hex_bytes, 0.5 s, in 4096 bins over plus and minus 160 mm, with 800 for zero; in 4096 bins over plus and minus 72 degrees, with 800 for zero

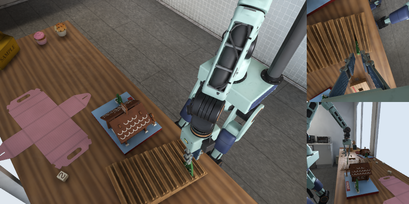R 136 731 339, 0 100 -1, 87 1 50, 21. Base. Camera 1690, 0 78 62, 100 0 0

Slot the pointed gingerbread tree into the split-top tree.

80F7FF94C7FD804809D82800800800
